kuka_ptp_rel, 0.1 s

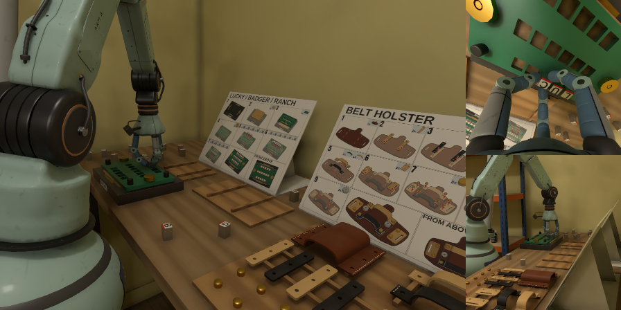R joints -48 20 118 -11 37 -33, 263 315 62, 0 -1 -100, -1 100 -1, 17, tips 0 -14 146, 15 9 146, -16 8 146. Torso joints 259. Base. Camera -66 -531 337, 59 76 -27, 80 -60 3

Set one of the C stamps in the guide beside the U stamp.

GRIP(21.2)
